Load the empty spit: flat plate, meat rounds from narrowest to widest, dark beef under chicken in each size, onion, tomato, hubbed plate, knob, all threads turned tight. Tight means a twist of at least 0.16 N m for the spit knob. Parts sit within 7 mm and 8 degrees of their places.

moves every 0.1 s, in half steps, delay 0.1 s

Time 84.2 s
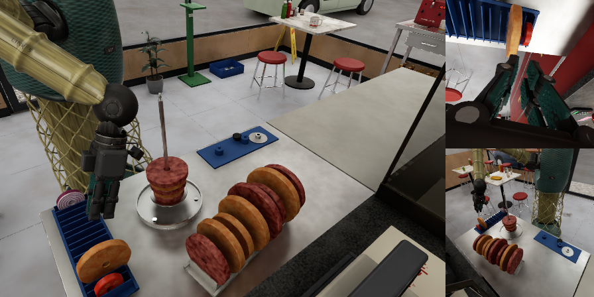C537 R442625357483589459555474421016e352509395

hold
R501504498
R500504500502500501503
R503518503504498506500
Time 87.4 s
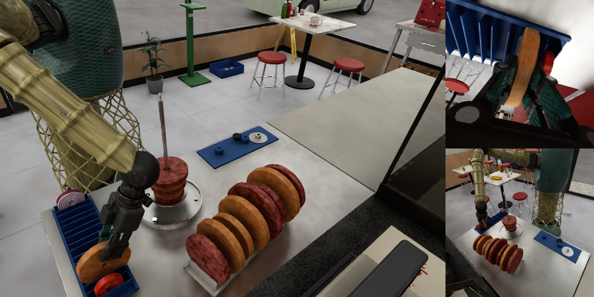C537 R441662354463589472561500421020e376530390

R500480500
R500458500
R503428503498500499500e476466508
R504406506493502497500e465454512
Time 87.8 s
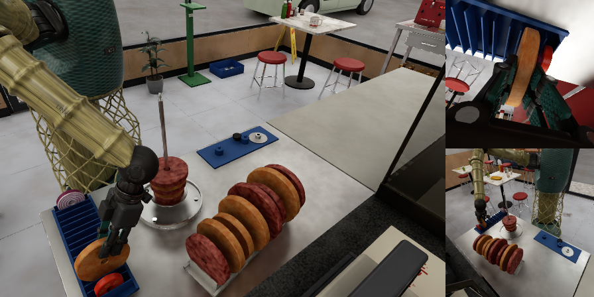C537 R441658353464589472561500421020e374527390

R510396508485504490500e462440520
R513398511478504485500e466434526
R518404515472504483500e473434530
R520410521471506482500e482438534
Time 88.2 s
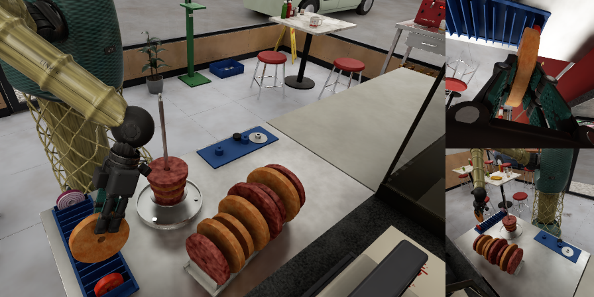C537 R444635355471587461558483420020e366515394

R525414525471506482500e490440537
R527414530471506482500e495440539
R527416536469506481500e503442542
R528418543469506481500e508444546
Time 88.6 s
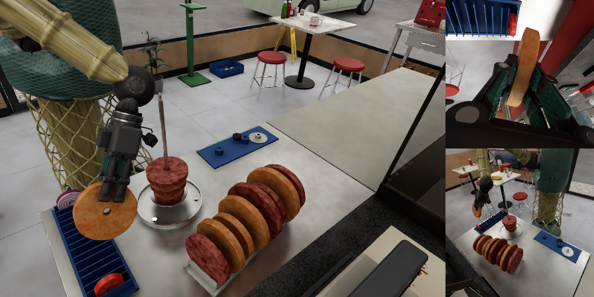C537 R449616361482580443550458425020e362501402

R530422550469506481500e517446550
R529426557469506481500e525446553
R531428564469504481500e531448557
R531432570470504484500e537452559
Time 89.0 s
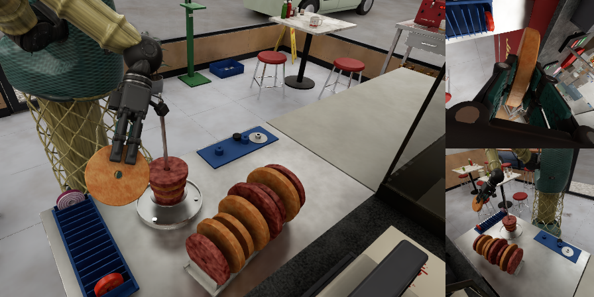C537 R455599372490566426539434436020e365489413

R530436576468506483500e545456565
R528442582468506483500e552458570
R526450587468504483500e558462572
R523454590468504483500e565466575
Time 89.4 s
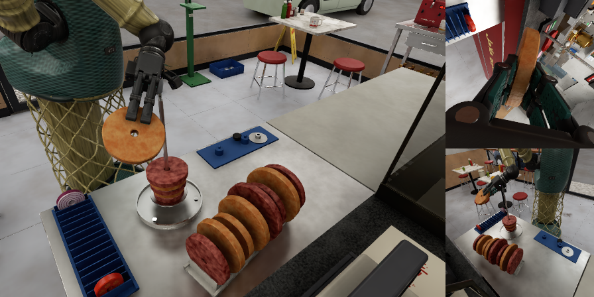C537 R461587387495550414528418451020e374479427

R521462594468504483500e572472580
R519468595468504483500e577480584
R516476592468504483500e579488584
R513484589466504482500e583496584
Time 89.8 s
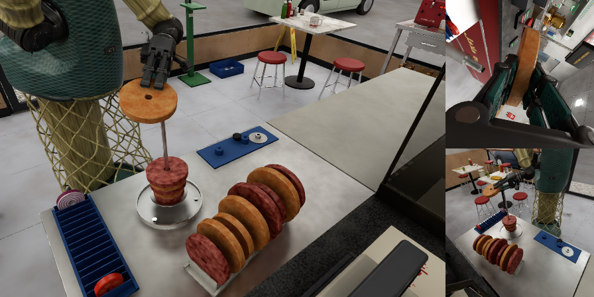C537 R466578410498526403513404474020e389472444

R508494578467502485500e583508578
R507502565471502486500e579514572
R503516537480502490500e567512569
R501522513489500496500e552508565
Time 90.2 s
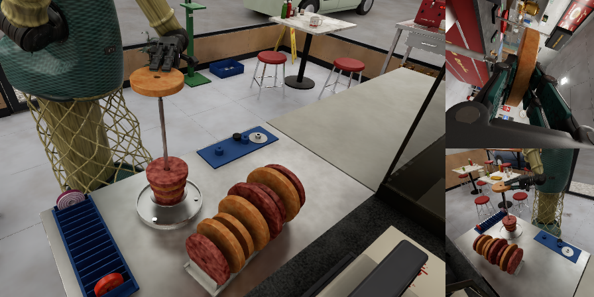C537 R468577426498504400501400496020e406473461

R499514502e528506543
Re509502514
hold
hold
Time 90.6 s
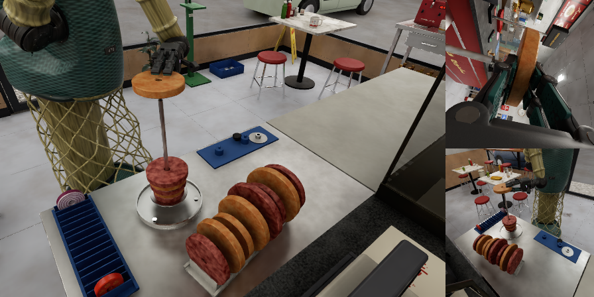C537 R468580427499501400500400499020e413474471

R499500502498500499500
hold
R501506503e511502515
R500518504e525506540
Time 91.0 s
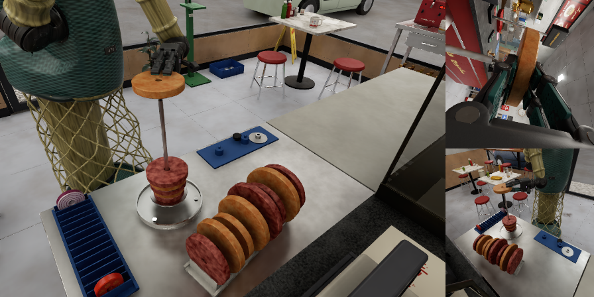C537 R468580427499500400500400500020e413474471

R500530506e535512544
R502536507
R499540502
R498546499
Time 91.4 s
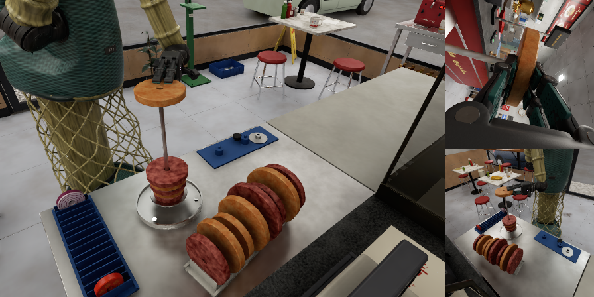C537 R468587428499500400500400500020e420477477

R500560500e547544490
R501582503e562564484
R501600503e572580485
R500608500e574588486
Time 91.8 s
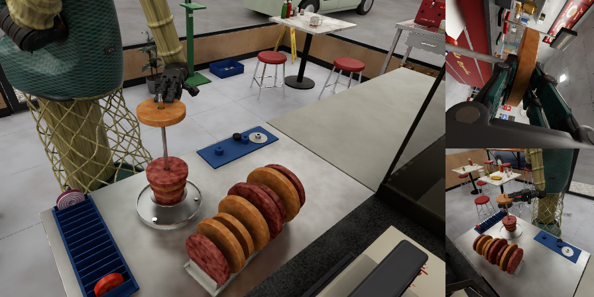C537 R468603428498500400500400500020e430487475

R498608499502500501500e567588483
R499610502508500501500e554584476
R499604502513500499500e538572470
R499592502518500498500e524558466
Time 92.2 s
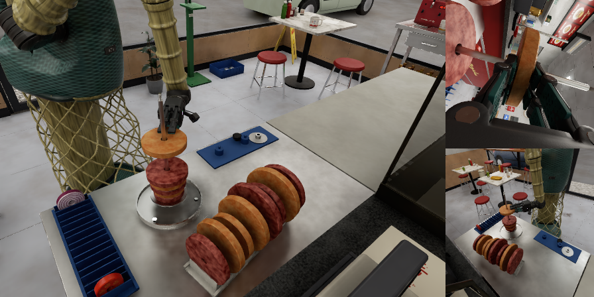C537 R468625428498503400500400497020e445507471

R497574501515500500500e515544472
R497550501509500499500e512532481
R499526502504500500500
R501508503
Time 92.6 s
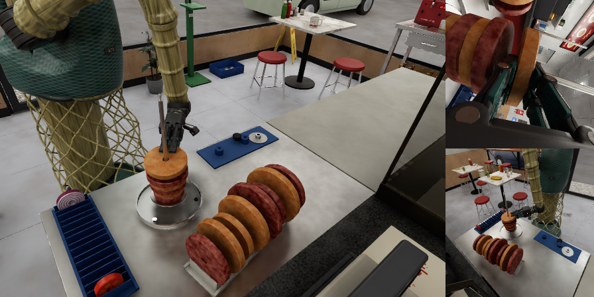C537 R468642428498513401499401487020e450518466

R499500502
hold
hold
R499498502500500500510
R499498502500500500506
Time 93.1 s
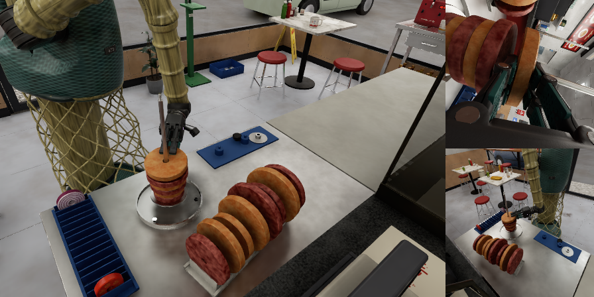C537 R468643428498514401500401486020e450518465

hold
hold
R500498511
R501498526
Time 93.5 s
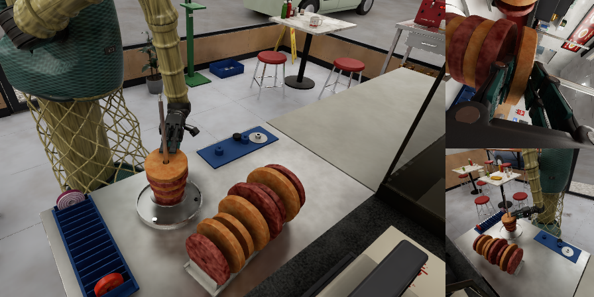C537 R468643428498514401500401486026e450518465

R501498541
R501498552e510504523
R506490550503502499500e500492515
R514476540510504495500e484470502
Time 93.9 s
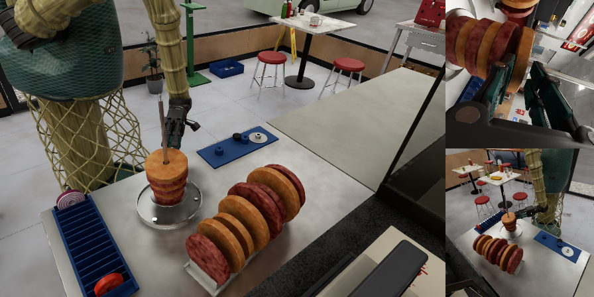C537 R468643437498515401500401485026e451518469

R527466525519506490503e467454481
R536466506525508486503e453448456
R544470487530510484500e445454438
R548472476531510482500e440460429
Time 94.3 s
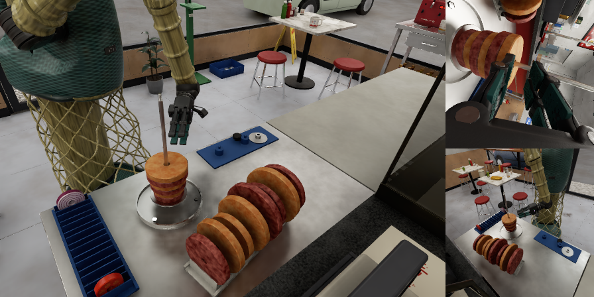C537 R475636441495530405490405471026e445510465

R552472465531510482503e437468424
R552474456531510482500e436476421
R552474445531510482500e433482418
R547476435529510481500e433492418
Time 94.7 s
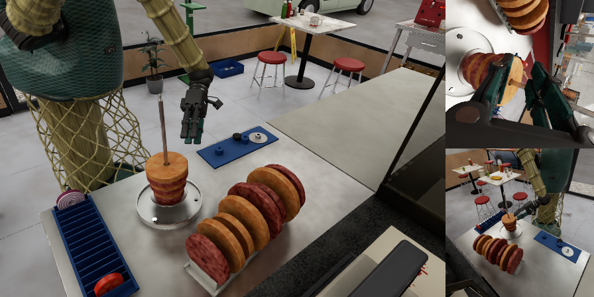C537 R485631434493550414477415453030e432503449

R544478425530510479500e428498414
R539480416530508479503e427506413
R533484410530508479500e425512413
R524488404528510477500e422520414
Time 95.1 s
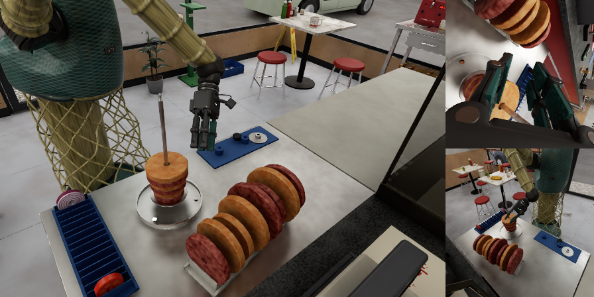C537 R496626415496571430460434436033e417502430

R515492401528510477500e418528414
R506496397528508477500e413534415
R498502396527508476500e412540418
R491510398527508476500e410548422
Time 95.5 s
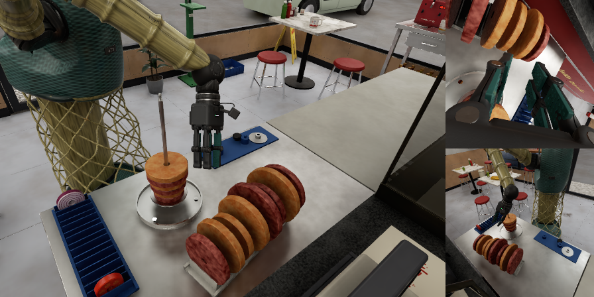C537 R499624396503583445447455429033e399508412

R485518402527506476500e409554426
R479526406527506476500e409560430
R479538417525506475500e419566438
R481550428524504477500
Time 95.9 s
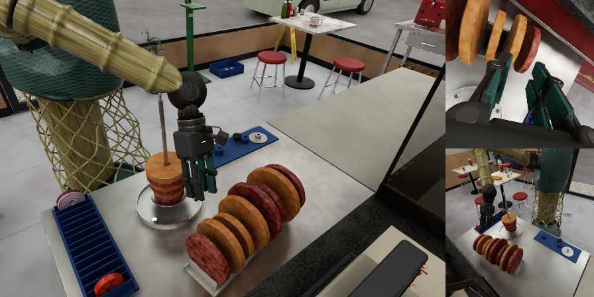C537 R495629372518592465436484425033e380520395

R489552446518502481500
R495548468509502488500
R500532489504500495500
R503512499501500498500
